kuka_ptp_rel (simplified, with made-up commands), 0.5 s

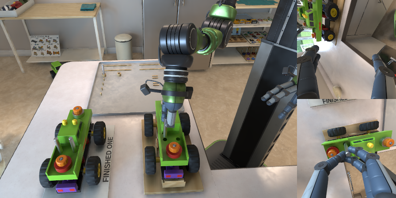R joints -19 30 82 14 -81 150, 645 -18 1133, -3 -12 -99, -65 -75 11, 0, tips 0 -8 145, 12 12 148, -12 -1 143. L joints -21 -40 145 0 -100 1, 298 141 1100, 65 -24 -72, -68 25 -69, 126, tips 0 75 145, 12 -74 147, -12 -74 147. Torso joints 831. Base. Camera 965 287 1567, -49 -61 -63, -78 63 0

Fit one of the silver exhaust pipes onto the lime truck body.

R: PTP_REL {A1 -0.48, A2 0.09, A3 -1.47, A4 -1.19, A5 1.09, A6 0.38}
